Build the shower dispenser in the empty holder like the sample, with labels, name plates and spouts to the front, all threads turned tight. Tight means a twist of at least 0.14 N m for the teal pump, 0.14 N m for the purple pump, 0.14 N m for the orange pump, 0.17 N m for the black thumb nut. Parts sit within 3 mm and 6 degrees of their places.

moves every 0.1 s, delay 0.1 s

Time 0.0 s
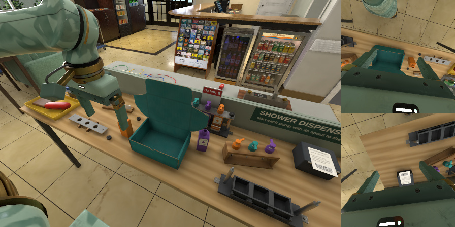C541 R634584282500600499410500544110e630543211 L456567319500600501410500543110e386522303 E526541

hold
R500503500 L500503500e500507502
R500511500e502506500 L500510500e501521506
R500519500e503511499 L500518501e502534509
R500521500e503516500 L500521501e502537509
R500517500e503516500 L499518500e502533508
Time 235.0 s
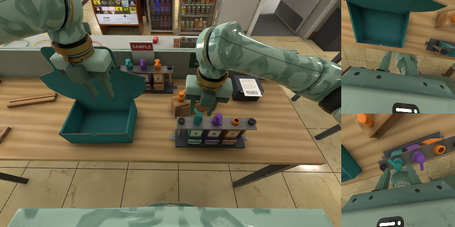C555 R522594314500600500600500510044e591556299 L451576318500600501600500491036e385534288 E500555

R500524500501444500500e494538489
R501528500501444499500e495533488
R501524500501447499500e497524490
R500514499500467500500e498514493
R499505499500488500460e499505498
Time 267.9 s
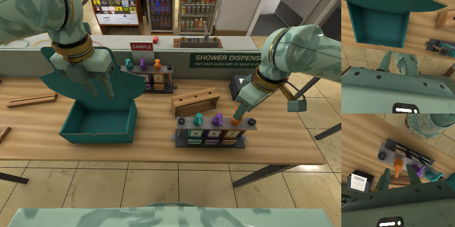C555 R555594313500600500433500426044e619545280 L451576318500600501600500491036e385534288 E500555

R500500500500444499500
R500500499500444499500
R500500499500444500500
R500499500501444500500e497515499
R500500500501444499500
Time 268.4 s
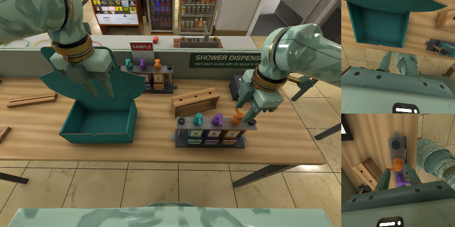C555 R555594314500600500530500405044e618551279 L451576318500600501600500491036e385534288 E500555

R500500499501444499500
R500500499500444499500
R500500499500444499500e495515500
R500502500500444499500
R500512500500444499500
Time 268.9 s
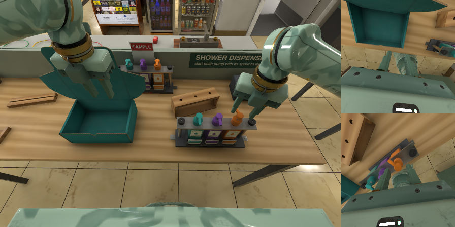C555 R555594313500600500598500479044e616558279 L451576318500600501600500491036e385534288 E500555

R501523500501444500500
R500527500501444500500
R500524500501447499500
R500515500500467499500
R500505499500488500460
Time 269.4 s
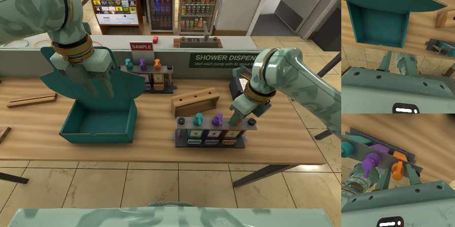C555 R555606314500600500577500564044e612573275 L451576318500600501600500491036e385534288 E500555

R500500499500498500460
R500499499500500500463
hold
R500500500500504500500
R500500500500523500500
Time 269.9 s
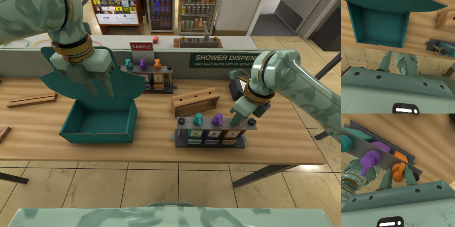C555 R555606314500600500577500564031e612573275 L451576318500600501600500491036e385534288 E500555

R500500499500544500500
R500500499500554501500
R500500500500556501500
R500500500500556501500e504489502
R500500500500556501500
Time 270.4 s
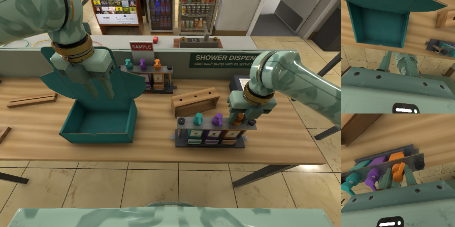C555 R555606314500600500597500476031e615566276 L451576318500600501600500491036e385534288 E500555

R500500500500556501500
R500500500500555501500
R500500500500555501500e503492501
R499500500501556501500
R499500500501556501500
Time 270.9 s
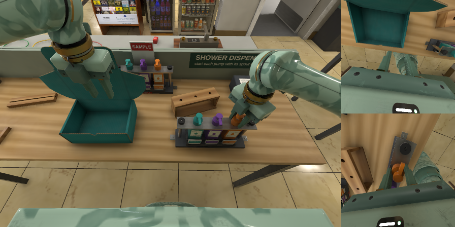C555 R555606313501600499529499404031e617560277 L451576318500600501600500491036e385534288 E500555

R500500500501555501500
R500500500501555501500
R500500500501556501500e502494500
R500500500501556501500
R500500500501556501500
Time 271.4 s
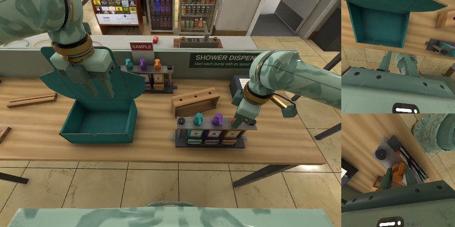C555 R555606313500600499432500426031e618555278 L451576318500600501600500491036e385534288 E500555

R500500500501556501500
R500500500500556501500
R500500500500556501500
R500500500500556501500
R500500500500555500500
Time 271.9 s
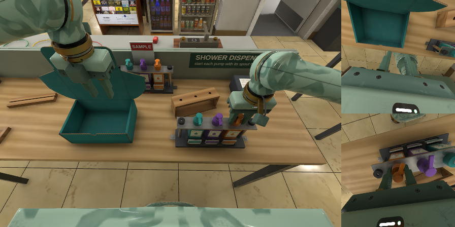C555 R555606313500600500402500521031e619550279 L451576318500600501600500491036e385534288 E500555

R500500500500555501500e500496500
R500500500501556501500
R500500499501552501500
R500500500500533501500
R500500500500512500500
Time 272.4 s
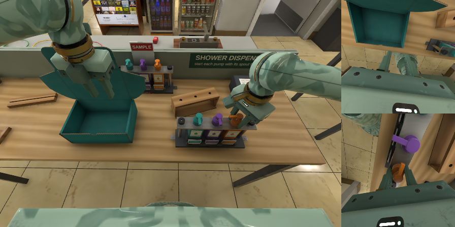C555 R555607313500600500455500589031e619548279 L451576318500600501600500491036e385534288 E500555

hold
hold
R500499500501500500513
hold
hold
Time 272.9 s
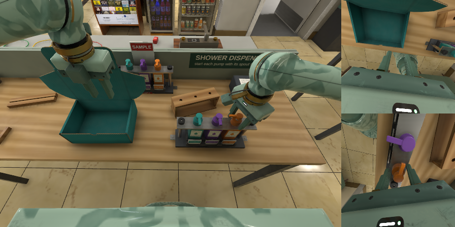C555 R555606313500600500457500590044e619548279 L451576318500600501600500491036e385534288 E500555

hold
R500498499500499500500
R500487499500495500500
R500476499500491500500
R500472499500489500500
R500475499500485500500
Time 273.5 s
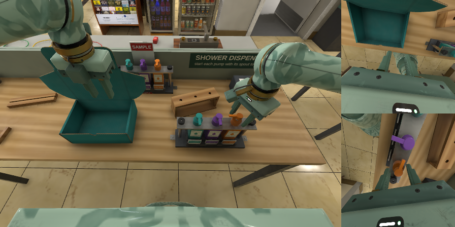C555 R555598313500600501447500585044e619543279 L451576318500600501600500491036e385534288 E500555

R500485500500470500500
R500495500500454499500
R500500499500446499500e498512501
R500500500500444499500
R500500500500444499500
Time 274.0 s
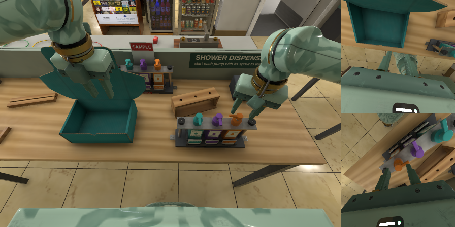C555 R555594313500600500402500520044e619545279 L451576318500600501600500491036e385534288 E500555

R500499500500444499500
R500500499500444499500e497513500
R500500499500444499500
R500500500500444499500
R500500500501445500500
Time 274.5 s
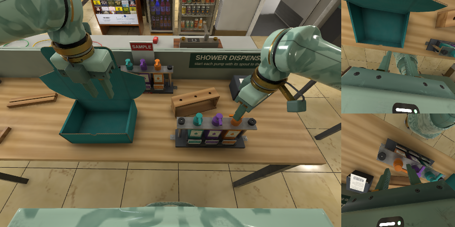C555 R555594313500600500433500425044e618551280 L451576318500600501600500491036e385534288 E500555

R500500499501445500500e497515498
R500500499500444499500
R500500500500444499500
R500500500501444499500e494515500
R500499499501444499500
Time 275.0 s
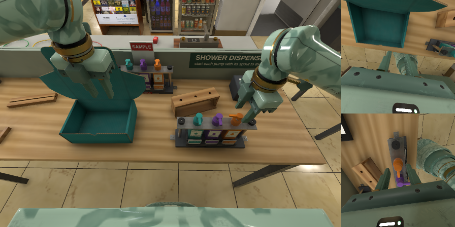C555 R555594313500600500530500405044e616559279 L451576318500600501600500491036e385534288 E500555

R500500499500444499500
R500500500500445499500e499502500
R500500500500445499500e501497500
R501499499501444499500e501499499
R500499499501444500500e499502500
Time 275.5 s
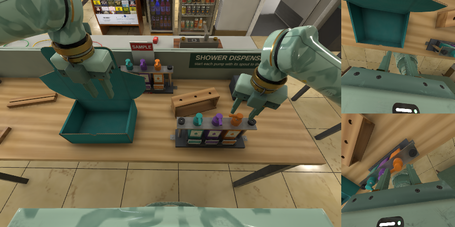C555 R555595313500600500598500478044e615561279 L451576318500600501600500491036e385534288 E500555

R500500500500444500500e500500500
R500500500500444499500e500499500
R500499500500444499500e501498500
R500501499500446500500
R500512500500451500500e499512496
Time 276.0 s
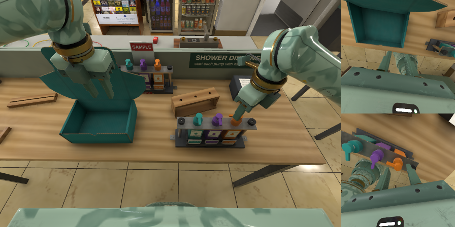C555 R555595314500600500569500572044e615562279 L451576318500600501600500491036e385534288 E500555

R500524500500457500500e497520492
R500527500501460499500
R500524499501463499500
R500515499500476500500
hold
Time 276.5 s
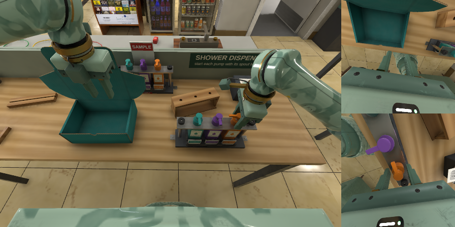C555 R555606313500600500508500600044e612573274 L451576318500600501600500491036e385534288 E500555

hold
hold
R500500499500500500460
R500500499500500500460
R500499500500500500466
hold
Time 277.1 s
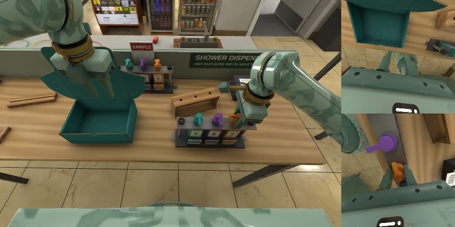C555 R555607313500600500507500600031e612574274 L451576318500600501600500491036e385534288 E500555

R500499500500512500500
R500499499500534500500
R500500500500550500500e506490502
R500500500500554501500
R500500500500554501500
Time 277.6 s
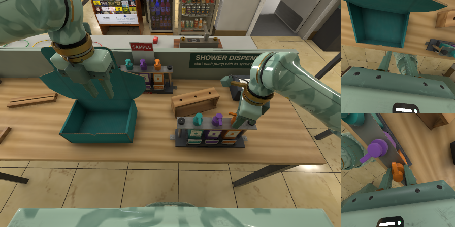C555 R555606313500600500557500582031e614569275 L451576318500600501600500491036e385534288 E500555

R500500500500555501500
R500500500500555500500
R500500500500555500500e503491502
R500500500500555501500
R500500500501555501500
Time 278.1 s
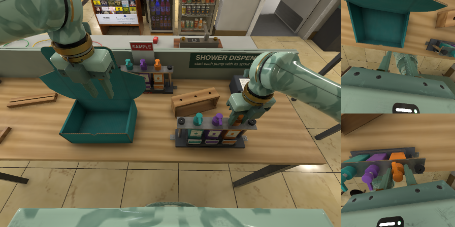C555 R555607313500600500600500495031e616563277 L451576318500600501600500491036e385534288 E500555

R500500500500555501500
R500500500500555501500
R500500501500555501500
R500500501500554501500e502494500
R500500500500555501500
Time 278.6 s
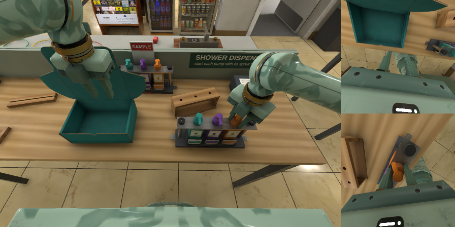C555 R555607313500600500548500412031e618558278 L451576318500600501600500491036e385534288 E500555

R500500500501555501500
R500500500501555501500
R500500500501554501500
R500500500500555501500
R501500499500555501500
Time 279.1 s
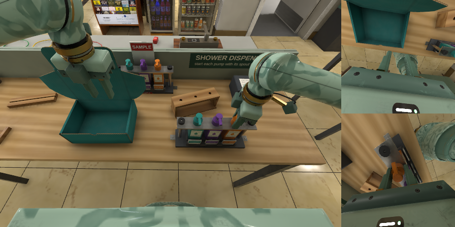C555 R555607314500600500450500413031e618553278 L451576318500600501600500491036e385534288 E500555

R500500499500555501500
R500500499500555501500
R500500499500549501500
R500500499500539501500
R500500499500533501500e500499500
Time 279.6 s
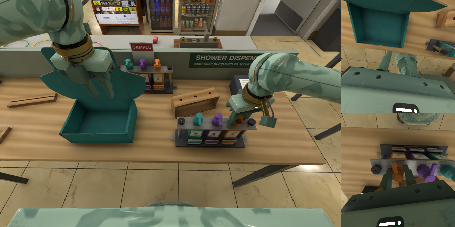C555 R555607314500600500400500490031e619549279 L451576318500600501600500491036e385534288 E500555

R500500499500532501500
R500500499500531501500
R500499500500531501500
R500499500500525500500
R500499500500514500500
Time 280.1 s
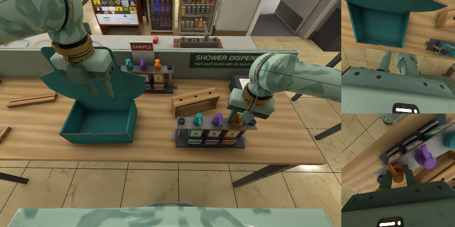C555 R555607313500600500410500544032e619548279 L451576318500600501600500491036e385534288 E500555

hold
hold
R501499501500501500513
hold
R500500500
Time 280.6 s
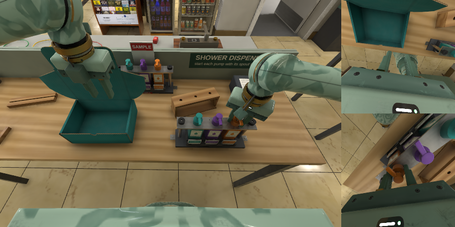C555 R555607314501600500414500550044e619548279 L451576318500600501600500491036e385534288 E500555

hold
hold
hold
R500488499
R500476499
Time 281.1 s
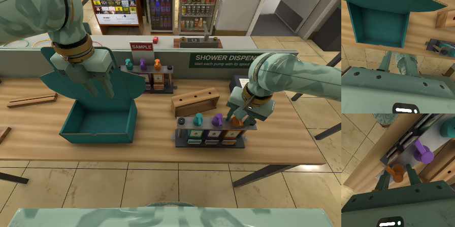C555 R555605313500600500414500551044e619547279 L451576318500600501600500491036e385534288 E500555

R500469499
R502468500
R511470503
R521475505
R524482505
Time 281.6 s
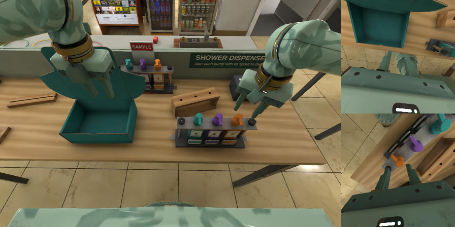C555 R560590315500600500414500551044e622538277 L451576318500600501600500491036e385534288 E500555

R522489505
R513495503
hold
hold
hold
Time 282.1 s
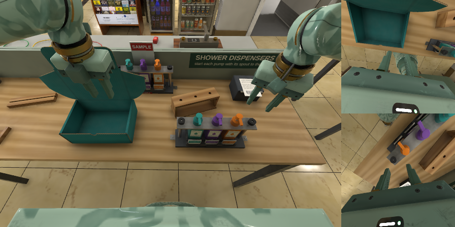C555 R566587316500600500414500551044e624537274 L451576318500600501600500491036e385534288 E500555

hold
hold
hold
hold
hold
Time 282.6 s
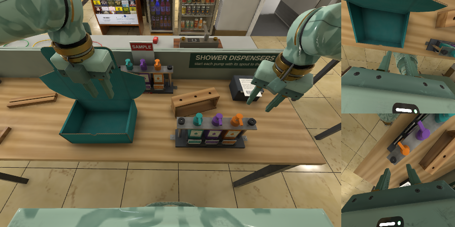C555 R566587316500600500414500551044e624537274 L451576318500600501600500491036e385534288 E500555

hold
hold
hold
hold
hold
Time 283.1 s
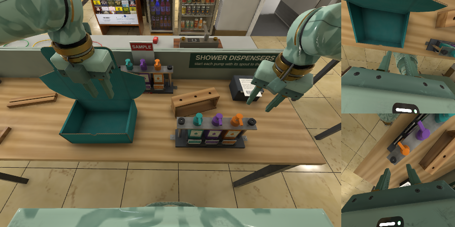C555 R566587316500600500414500551044e624537274 L451576318500600501600500491036e385534288 E500555

done
